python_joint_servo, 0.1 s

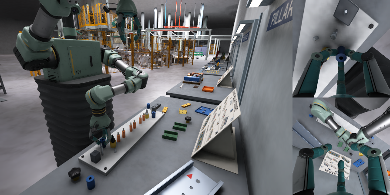R joints 126 4 -78 80 -108 138 124, 378 45 540, 0 0 -100, 0 100 0, 57, tips 0 -36 146, 32 18 146, -32 18 146. L joints 70 -7 -99 98 -144 105 -47, 328 -126 56, 0 1 -100, -50 -87 -1, 21, tips 0 18 146, 16 -9 147, -16 -9 147. Torso joints 448. Base. Camera 801 -543 492, -45 83 -33, 88 48 1
right.servo_j([2.204, 0.064, -1.353, 1.402, -1.878, 2.410, 2.162])
right.gripper.move(0.057)
right.move_thumb(0.000, -0.036, 0.146)
right.move_index(0.032, 0.018, 0.146)
right.move_middle(-0.032, 0.018, 0.146)
left.servo_j([1.214, -0.115, -1.736, 1.702, -2.516, 1.829, -0.812])
left.gripper.move(0.021)
left.move_thumb(0.000, 0.018, 0.146)
left.move_index(0.016, -0.009, 0.147)
left.move_middle(-0.016, -0.009, 0.147)
torso.move(0.448)
base.move(0.000, 0.000, 0.000)

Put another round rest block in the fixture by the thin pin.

left.servo_j([1.207, -0.113, -1.742, 1.699, -2.521, 1.823, -0.812])
left.gripper.move(0.006)
left.move_thumb(0.000, 0.006, 0.140)
left.move_index(0.000, 0.000, 0.138)
left.move_middle(0.001, 0.000, 0.138)
